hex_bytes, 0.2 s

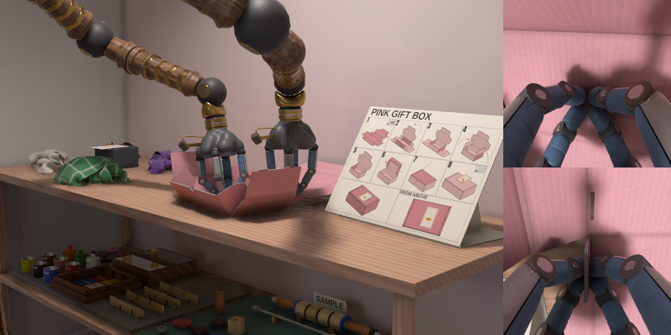R 106 320 1743, 4 100 3, 18 -4 98, 3, tips 0 -11 178, 11 2 178, 1 12 179, -11 0 178. L -66 350 1804, 15 97 -21, -97 18 16, 12, tips 0 16 178, 16 0 179, 0 -16 179, -16 0 178. Base. Camera 373, 0 15 99, 100 0 0

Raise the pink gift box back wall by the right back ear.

8977987BA74C70C817FFF8008008008047F48068008008007F1800802800800800800800800DA1800800800800800800800800800800800800800800800
